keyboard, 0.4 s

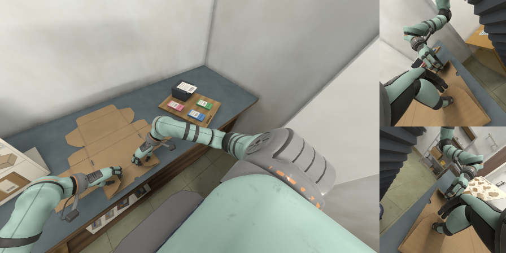R -170 552 223, -14 98 -10, -80 -17 -58, 19, tips 13 24 105, 18 56 105, 3 56 105. L -264 553 149, 12 98 13, -67 18 -72, 19, tips 13 -24 104, 18 -56 105, 4 -56 105. Base. Camera 591, 5 79 62, 100 -7 0

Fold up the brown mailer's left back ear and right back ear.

R> d13 r57 w55 e3 j1 thumb 0 -1 0 L> a54 r58 s8 q3 thumb 0 2 0
